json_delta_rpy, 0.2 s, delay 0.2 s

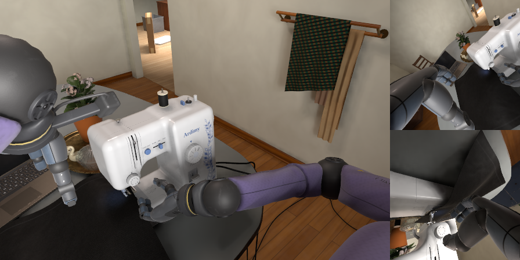R 647 -35 164, 100 0 -1, -1 71 -70, 39, tips 17 13 106, 26 68 107, 7 68 107. L 559 146 384, 0 0 -100, -100 0 0, 83, tips 17 11 104, 26 -92 107, 7 -92 107. Camera 204 178 643, 66 -52 -54, -64 -77 -3

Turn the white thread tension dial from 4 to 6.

{"right": {"position": {"x": 0.0, "y": 1.2, "z": -0.4}, "rotation": {"roll": 0.5, "pitch": 0.0, "yaw": 0.0}, "grip": 0.49}}
